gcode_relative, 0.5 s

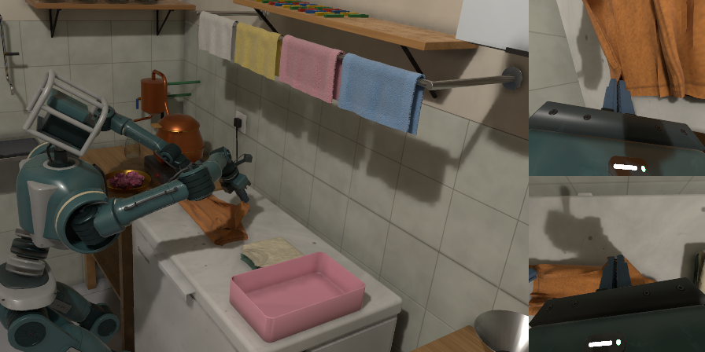R 618 -95 101, 54 6 -84, 23 -97 8, 4. L 585 120 36, 57 -41 -72, -59 41 -70, 3. Base. Camera -292 -1583 927, 51 77 -39, 85 -52 8

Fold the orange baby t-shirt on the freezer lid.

T1 G91 G1 X2.1 Y-0.1 Z0.5 A-1.5 B-0.6 C1.2 S5.9
T2 G91 G1 X0.1 Y1.6 Z1.1 A0.0 B0.0 C0.0 S5.0
